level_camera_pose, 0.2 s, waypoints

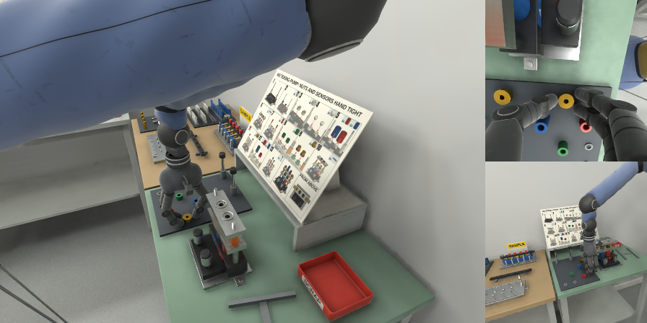R -170 553 607, -1 100 1, -92 0 -39, 28, tips 0 -26 176, 15 24 178, -15 25 178. Camera 1435, -1 53 85, 100 2 0
R457638402499600501408500461028t500500500i500500500m500500500

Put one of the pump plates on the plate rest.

R458633402499600501408500461050t500487500i500513500m500513500
